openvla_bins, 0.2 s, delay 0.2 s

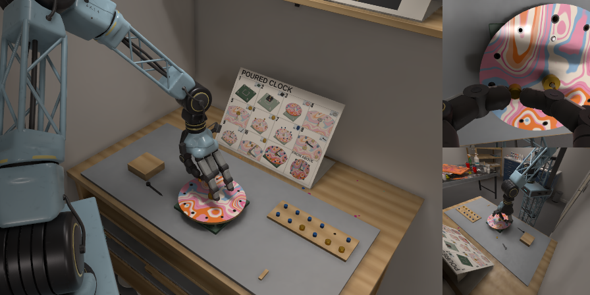R -64 94 1259, 5 84 53, 72 34 -61, 9, tips 0 -18 159, 30 97 176, 0 14 161, -30 96 175. Camera 1778, 2 -80 -59

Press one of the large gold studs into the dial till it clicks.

125 132 133 127 126 127 0 128 128 128 128 128 128 128 128 128 128 128 128
